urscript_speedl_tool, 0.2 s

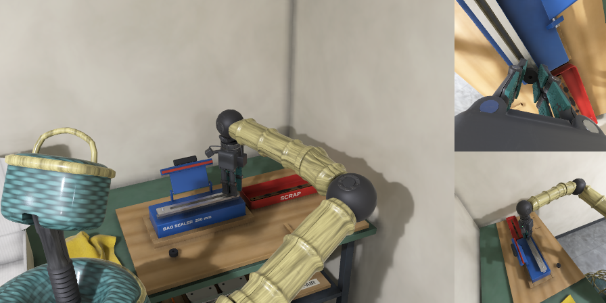R -12 824 1314, 0 100 1, 46 0 89, 23. Camera 1777, -2 47 89, 100 3 0

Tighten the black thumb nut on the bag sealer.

speedl(in_tool([0.006, -0.001, 0.000, -0.01, -0.03, 1.98]), a=5)
rq_move(255)
